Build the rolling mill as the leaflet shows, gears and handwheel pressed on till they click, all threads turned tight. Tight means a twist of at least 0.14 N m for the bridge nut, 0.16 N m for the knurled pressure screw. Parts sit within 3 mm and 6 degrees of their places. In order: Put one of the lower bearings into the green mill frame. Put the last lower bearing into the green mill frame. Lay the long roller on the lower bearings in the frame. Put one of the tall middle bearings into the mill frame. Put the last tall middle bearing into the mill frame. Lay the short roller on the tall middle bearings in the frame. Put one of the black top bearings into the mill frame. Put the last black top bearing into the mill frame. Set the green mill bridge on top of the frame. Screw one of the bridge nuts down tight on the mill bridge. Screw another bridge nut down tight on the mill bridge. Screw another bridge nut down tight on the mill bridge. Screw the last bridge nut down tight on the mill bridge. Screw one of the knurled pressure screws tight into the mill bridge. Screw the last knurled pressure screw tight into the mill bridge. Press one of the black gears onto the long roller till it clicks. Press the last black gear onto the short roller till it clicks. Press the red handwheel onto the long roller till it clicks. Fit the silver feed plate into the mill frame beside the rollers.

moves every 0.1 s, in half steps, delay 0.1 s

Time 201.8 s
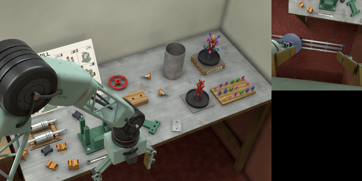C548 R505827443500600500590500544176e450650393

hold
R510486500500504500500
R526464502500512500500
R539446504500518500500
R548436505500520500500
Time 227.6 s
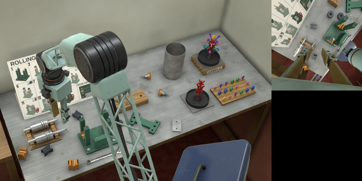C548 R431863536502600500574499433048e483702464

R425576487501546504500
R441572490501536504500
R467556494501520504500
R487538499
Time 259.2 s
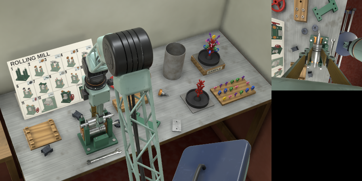C548 R474868539500600500544500410040e504697465

R500498500498502501500
R500500500500502503500
R500504500
R500506500
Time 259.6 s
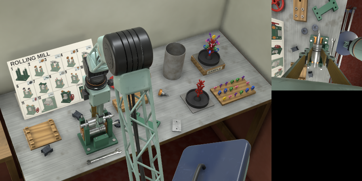C548 R474870539499600500543500410040e504697466

R500510503
R500510500
R502512499
R502510499
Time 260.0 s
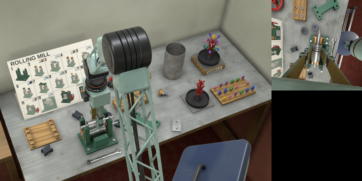C548 R474873539499600500543500410040e503699468

R500504500
hold
hold
R500494500
R500496500
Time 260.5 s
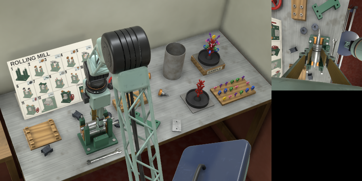C548 R474875539499600500543500410040e503699469

hold
R500502500498500501510
R500502500498500501508
hold
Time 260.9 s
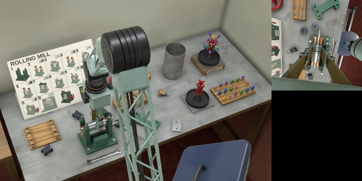C548 R474875539499600500543500410042e503700470

hold
R502496499
R502470499
R496440498
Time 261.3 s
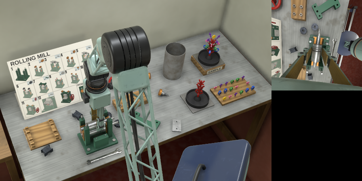C548 R474874539499600499543500410049e503700470

R483416493498496504500
R462410488496494508497
R435424477492490513500
R410450470488484518500
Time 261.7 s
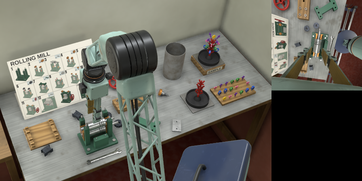C548 R468856537495600498546501411048e507694459

R401494467485484520500
R404530465485484520500
R409562468486484522500
R418578470486486522500
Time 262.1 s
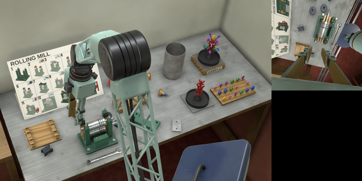C548 R448857530484598488557499418046e502695459

R420586473487488519500
R423586474488488518500
R430578473488490518500
R438570478489492515500
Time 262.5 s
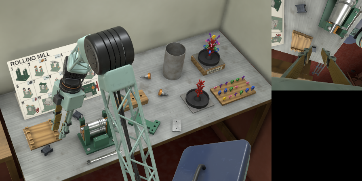C548 R431874524475594477565499424046e491704474

R452552485492494513500
R470534489495496511500
R487516495
R494508499500500503500
